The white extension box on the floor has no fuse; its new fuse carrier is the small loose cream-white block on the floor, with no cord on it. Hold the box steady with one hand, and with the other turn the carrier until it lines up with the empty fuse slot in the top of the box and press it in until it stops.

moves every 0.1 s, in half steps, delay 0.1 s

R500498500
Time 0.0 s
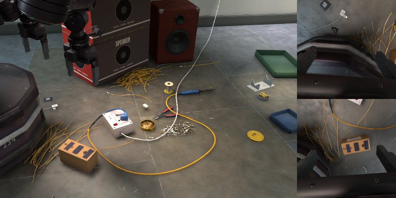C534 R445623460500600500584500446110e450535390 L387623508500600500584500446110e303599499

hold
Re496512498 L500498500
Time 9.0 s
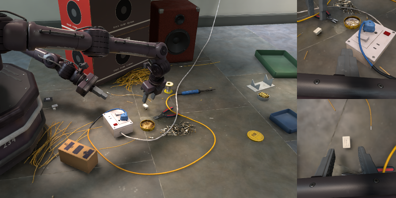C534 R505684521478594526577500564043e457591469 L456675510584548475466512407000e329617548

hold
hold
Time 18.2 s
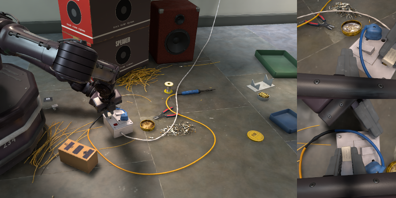C534 R461682488495593537585484550017e457576400 L472684503586544476465518408000e345620530

R500508500489500519500
R501508503488500517500
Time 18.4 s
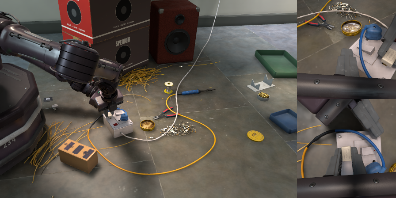C534 R462683488489593534586492550017e458577402 L472684503586544476465518408000e345620529

R499508502493500510500
hold
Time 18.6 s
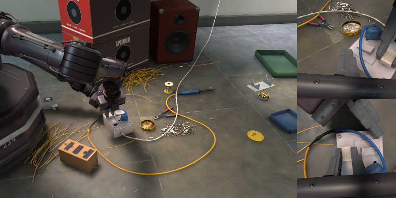C534 R462683488484594530586499551017e459579405 L472684503586544476465518408000e345620530

hold
hold
R498508499
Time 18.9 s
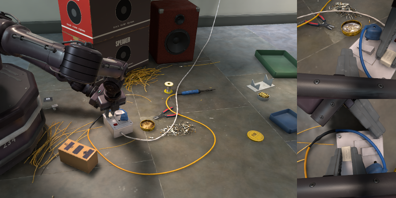C534 R462683488483594530586499550017e460579405 L472684503586544476465519408000e345620529

R498512499
R498512499
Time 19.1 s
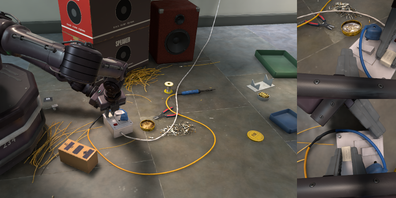C534 R462684488483594531586499550017e460579405 L472684503586544476465519408000e345620529

R498512499
R498514499
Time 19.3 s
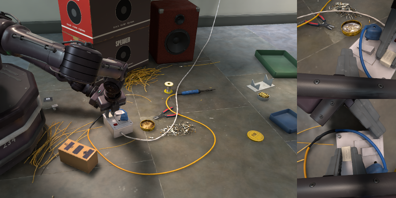C534 R462684488483594531586499550017e460579405 L472684503586544476465519408000e345620529

hold
R497510501
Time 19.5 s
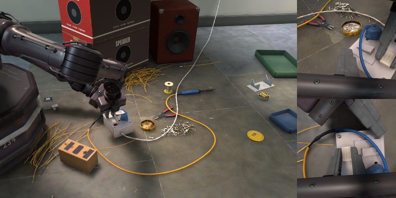C534 R462685488483594531586499550017e460580406 L472684503586544476465518408000e345620529

R497510501
R498514499
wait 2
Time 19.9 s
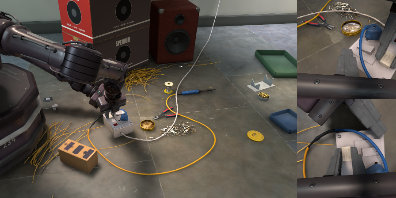C534 R462685488483594530586499551017e460580406 L472684503586544476465519408000e345620529

R498508499498500499510
R498504499498500499509
hold
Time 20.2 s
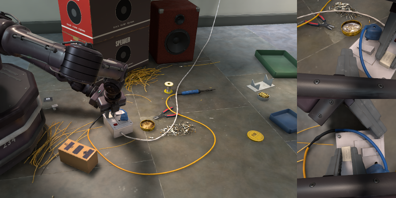C534 R462685488483594530586499551017e460580406 L472684503586544476465519408000e345620529

R498502499
R500490500
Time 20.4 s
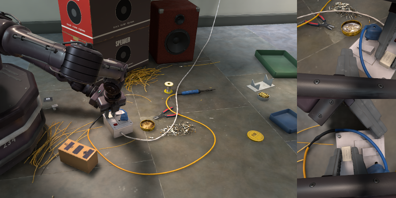C534 R462685488483594530586500551026e460580406 L472684503586544475465518408000e345620530

R503476497 L497506503
R506462492 L489488506
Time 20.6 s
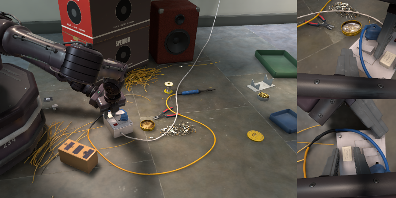C534 R462685488483594530586499551026e460580406 L472684503586544475465518408000e345620530

R511450485 L476468509
R525442467 L453448519e447488571
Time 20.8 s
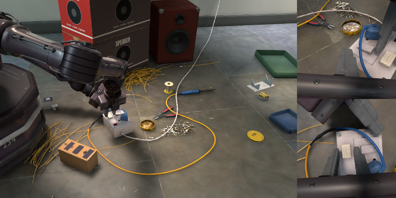C534 R462681487483594530586499550026e459578404 L471684504586545476465518408000e344620531

R541442450 L429448528e427486582
R547446442 L426460529e429488567
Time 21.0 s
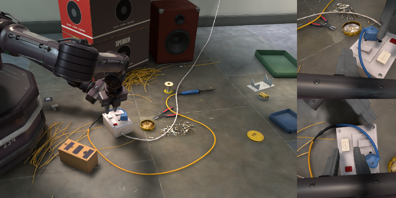C534 R465675484484594530586499550026e457575400 L466678506586545476465519408000e338619539

R550452441 L438470521
R541464450 L454480515
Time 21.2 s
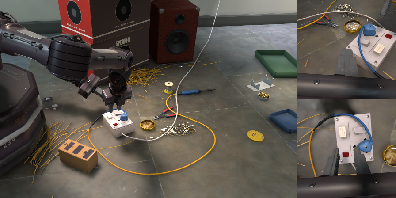C534 R470669478483594530586499550026e455571395 L458674509586545476465519408000e330617547

R529474464 L468488512
R515486480 L484492506
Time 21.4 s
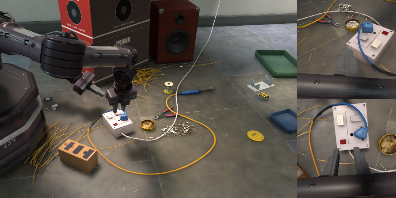C534 R475665472483594530586499551026e452568392 L453671511586545476465519408000e325616551

hold
R500498500
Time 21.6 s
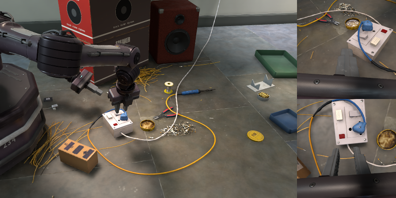C534 R477663469483594530586499551026e451567391 L451671512586545476465519408000e323616552

L500500500
hold
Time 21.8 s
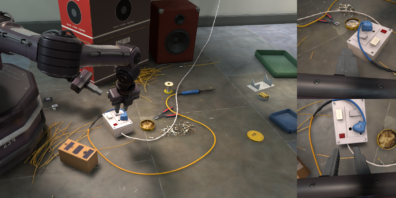C534 R477663469483594530586499551026e451567391 L451671512586545476465519408000e323616552

hold
hold
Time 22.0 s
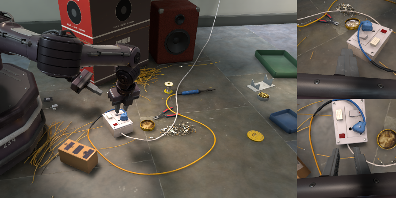C534 R477663469483594530586499551026e451567391 L451671512586545476465519408000e323616552

hold
hold
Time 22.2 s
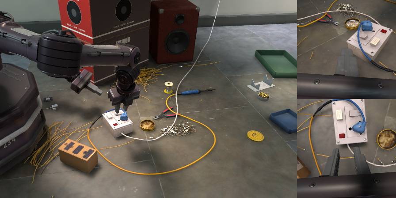C534 R477663469483594530586499551026e451567391 L451671512586545476465519408000e323616552

hold
hold
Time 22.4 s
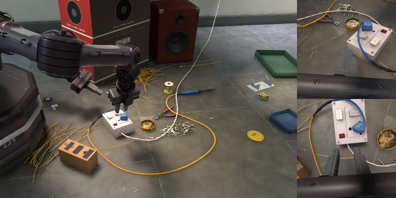C534 R477663469483594530586499551026e451567391 L451671512586545476465519408000e323616552

hold
hold
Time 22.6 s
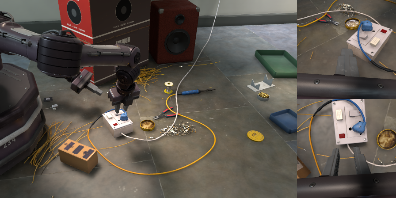C534 R477663469483594530586499551026e451567391 L451671512586545476465519408000e323616552

hold
hold
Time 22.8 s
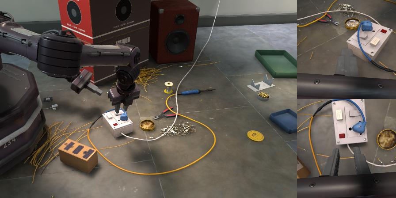C534 R477663469483594530586499551026e451567391 L451671512586545476465519408000e323616552

hold
hold
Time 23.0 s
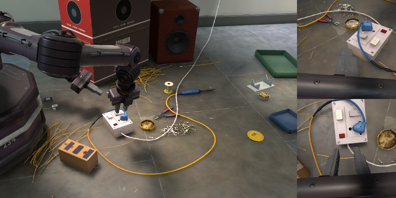C534 R477663469483594530586499551026e451567391 L451671512586545476465519408000e323616552

hold
hold
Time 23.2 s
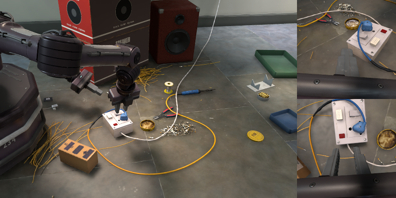C534 R477663469483594530586499551026e451567391 L451671512586545476465519408000e323616552

done
